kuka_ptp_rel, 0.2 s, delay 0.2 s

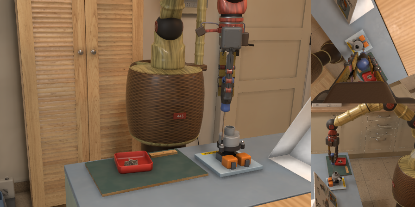R joints 7 27 23 72 1 59 -73, 699 -74 238, -1 2 -100, 91 -41 -2, 32. Torso joints 257. Base. Camera 1520 -568 445, -91 32 -26, 32 95 2

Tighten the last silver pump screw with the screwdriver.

PTP_REL {A1 0.15, A2 0.03, A3 -0.04, A4 0.02, A5 0.03, A6 -0.14, A7 24.94}
GRIP(21.0)
